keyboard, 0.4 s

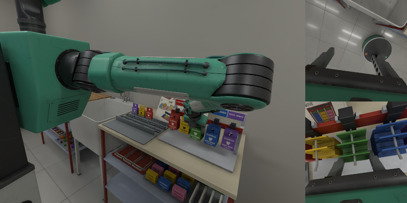R 272 355 711, 34 82 46, 80 1 -61, 62. L -751 105 1043, 0 100 0, 92 0 -38, 110. Base. Camera 481, 2 28 96, 100 -6 0

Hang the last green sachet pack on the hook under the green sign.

R> a1 w1 z15
